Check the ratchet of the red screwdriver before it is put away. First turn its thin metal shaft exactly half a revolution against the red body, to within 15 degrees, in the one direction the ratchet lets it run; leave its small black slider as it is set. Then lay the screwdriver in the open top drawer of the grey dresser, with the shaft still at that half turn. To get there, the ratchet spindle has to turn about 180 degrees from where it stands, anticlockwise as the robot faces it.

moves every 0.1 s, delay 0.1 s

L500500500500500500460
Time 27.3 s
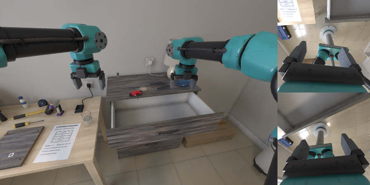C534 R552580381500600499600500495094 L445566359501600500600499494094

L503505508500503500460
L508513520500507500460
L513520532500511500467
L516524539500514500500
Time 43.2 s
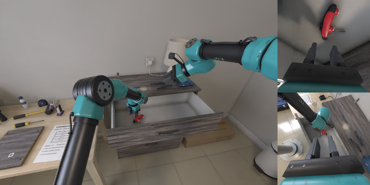C534 R532576392430564532517471594025 L487656412500600500573500432042

L501450500
L500453500
L500456500
L500462500
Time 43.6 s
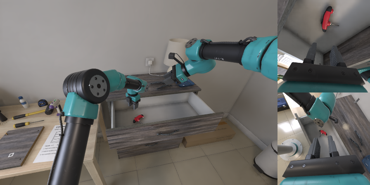C534 R532576392430564532517471594025 L487635412500600500573500432042

L500471500
L500485500
hold
hold
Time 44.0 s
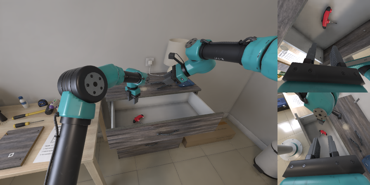C534 R532576392430564532517471594025 L487627412500600500573499432042

L500500500
hold
hold
hold
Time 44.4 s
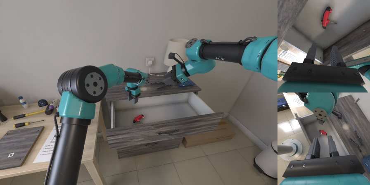C534 R532576392430564532517471594025 L487627412500600500573499432042

hold
hold
hold
hold
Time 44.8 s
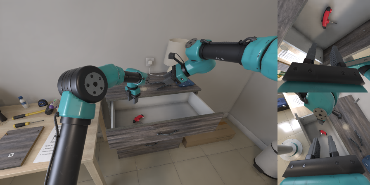C534 R532576392430564532517471594025 L487627412500600500573499432042

done
